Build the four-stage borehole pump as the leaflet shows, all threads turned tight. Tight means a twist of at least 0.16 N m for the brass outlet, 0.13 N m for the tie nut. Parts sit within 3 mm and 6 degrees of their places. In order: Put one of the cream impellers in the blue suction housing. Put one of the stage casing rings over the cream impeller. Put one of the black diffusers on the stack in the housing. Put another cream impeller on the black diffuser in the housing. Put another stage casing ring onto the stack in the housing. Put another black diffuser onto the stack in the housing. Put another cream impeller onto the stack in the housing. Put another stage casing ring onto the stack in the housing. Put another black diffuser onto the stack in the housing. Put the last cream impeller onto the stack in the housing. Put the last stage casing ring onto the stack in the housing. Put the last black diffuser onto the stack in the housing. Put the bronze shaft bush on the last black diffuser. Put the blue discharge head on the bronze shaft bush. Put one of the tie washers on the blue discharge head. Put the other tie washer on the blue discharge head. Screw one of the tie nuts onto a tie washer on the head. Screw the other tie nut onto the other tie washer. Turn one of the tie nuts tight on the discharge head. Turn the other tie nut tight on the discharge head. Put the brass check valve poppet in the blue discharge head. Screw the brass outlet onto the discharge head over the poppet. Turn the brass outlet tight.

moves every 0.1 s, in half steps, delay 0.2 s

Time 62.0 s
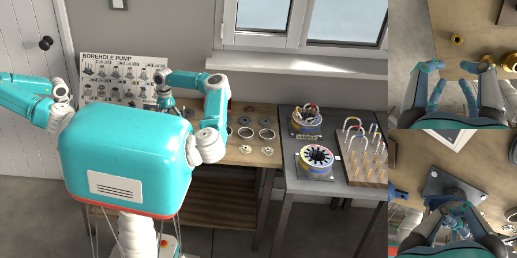C540 R475797613508598481592486465033t500525578i485500590m500572623r430500624e527728580 L363797601500600500580500560042t500528623i527500623m500472623r473500623e312712562

R499462498m500499500
R499424498m500501500
R499394498
R499382498500498500500m500501500
R503386503500484500500
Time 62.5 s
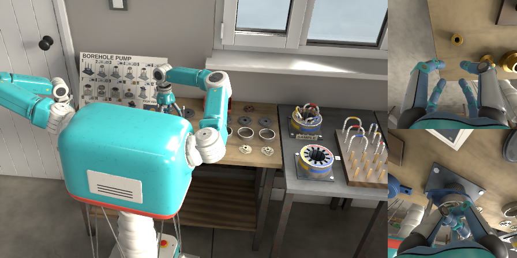C540 R475789613508598481592486464031t500526579i485500590m500570623r429500624e528723579 L363797601500600500580500560042t500528623i527500623m500472623r473500623e312712562

R505404511502468499500
R512444528502442499500
R521484546502422499500
R528512559502412499500
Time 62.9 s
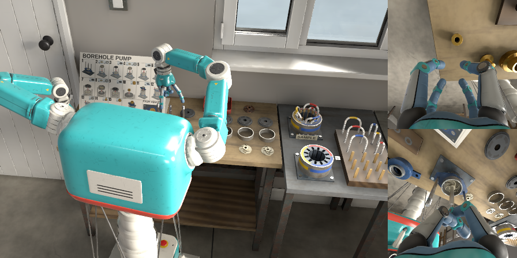C540 R476765614510598483596486476032t500525578i485500590m500571624r429500624e527711577 L363797601500600500580500560042t500528623i527500623m500472623r473500623e312712562

R532526564502410501500
R532540564502410501500
R532552564502410501500
R529570561502410499500
